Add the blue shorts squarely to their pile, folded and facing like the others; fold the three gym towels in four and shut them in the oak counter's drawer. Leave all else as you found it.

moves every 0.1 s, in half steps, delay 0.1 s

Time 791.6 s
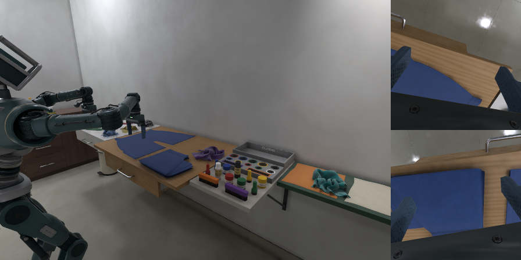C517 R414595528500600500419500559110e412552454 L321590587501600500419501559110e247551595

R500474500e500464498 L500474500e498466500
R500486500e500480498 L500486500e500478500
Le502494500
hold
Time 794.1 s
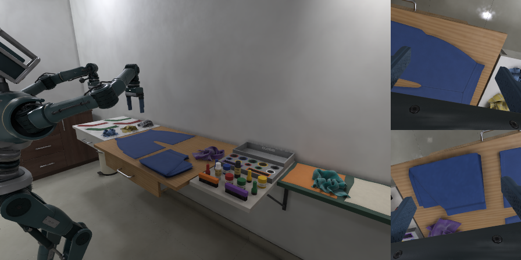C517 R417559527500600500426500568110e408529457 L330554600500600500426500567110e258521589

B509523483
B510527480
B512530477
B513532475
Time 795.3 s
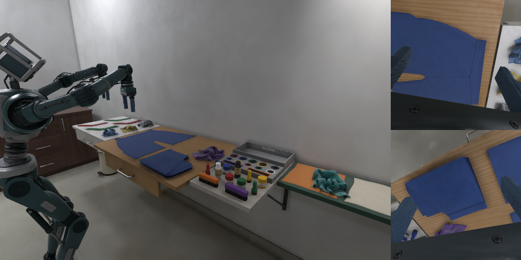C517 R405559535500600500442500582110e382529469 L335554626500600500442500581110e262521629

B509523482
B507518486
B505513490
B503508494
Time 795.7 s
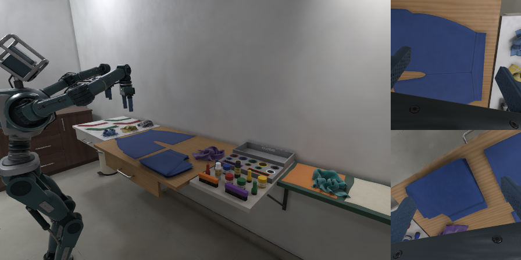C517 R402559538500600500446500584110e376529472 L337554631500600500446500584110e265521639

hold
hold
R500500500500502500500 L500500500500498500500
R499504508500510500500 L499506508500486500500
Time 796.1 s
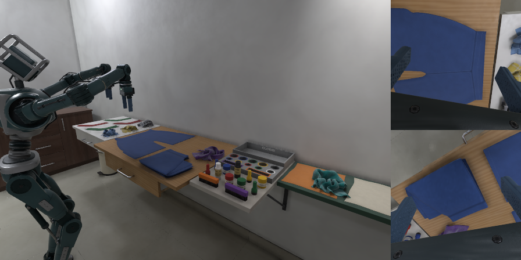C517 R402559538500600500447500585110e374529473 L338554632500600500447500585110e266521641

R495508518500520500500 L497510520500472500500
R495508521500524500500 L495512523500466500500
R495508521500524500497 L495512521500466500497
R497510520500524500500 L497514522500466500500
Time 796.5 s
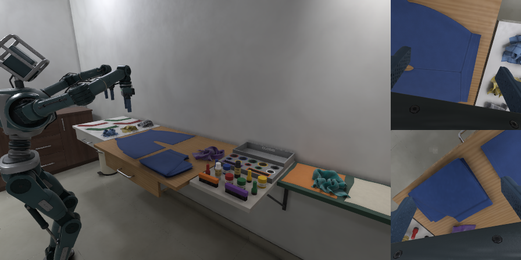C517 R401561542500600500460500592110e375529475 L337556636500600500431500572110e265522642

R497510522500524500500 L497514522500464500500
R497508522500524500500 L495512521500466500500
R495508521500524500500 L495512521500466500500
R495508521500524500500 L497512522500466500500
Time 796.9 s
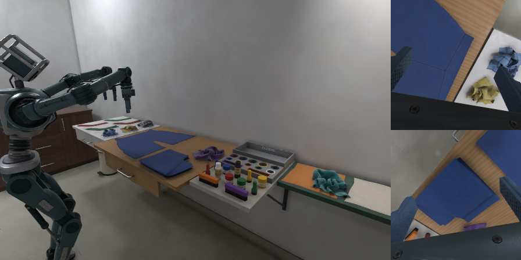C517 R401562546500600500475500597107e375529479 L336559640500600500416500555107e263523643

R495508519502524500497 L497512522500466500497
R497508520502524500500 L495512521500466500500
R495508521500524500500 L495512521502466500500
R495508521500524500500 L497512522502466500500
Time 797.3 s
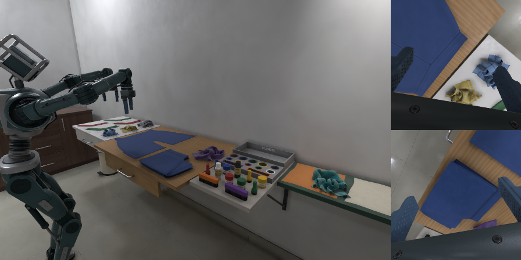C517 R400564551500600500495500600104e376529482 L335562645500600500404500528104e262525644

R495508521500524500500 L497514522500466500500
R497508520500524500500 L495512521500466500500
R497508522500524500497 L495512523500466500497
R497510522500524500500 L497512524500466500500
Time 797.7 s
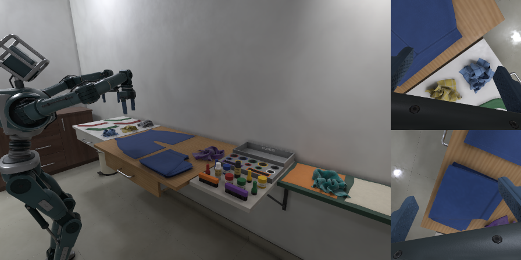C517 R399566555500600500514500599104e376529486 L334564650500600500400500502102e261526645

R495510521500524500500 L497512522500466500500e494498501
R495508519500524500500 L495512521500466500500
R495508519500524500500 L495512521500466500500
R495508521500524500500e497494518 L497514522500466500500
